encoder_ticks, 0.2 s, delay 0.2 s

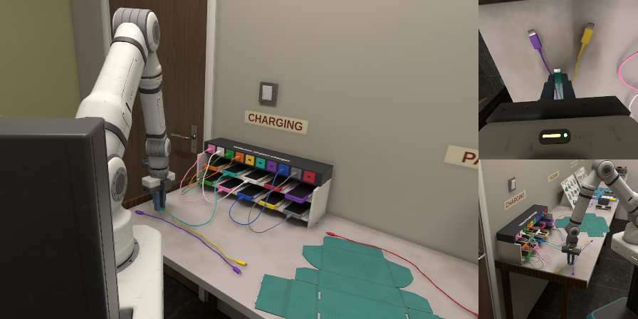R joints 16 38 124 0 18 -56, 468 -120 40, 0 0 -100, 65 -76 0, 14. Torso joints 593. Base. Camera -480 -135 537, 91 -26 -31, -25 -97 7
2234,2481,3461,2043,2251,1408,14,593,0,0,2048

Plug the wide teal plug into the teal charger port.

2311,2346,3443,2048,2403,1542,0,594,0,0,2048
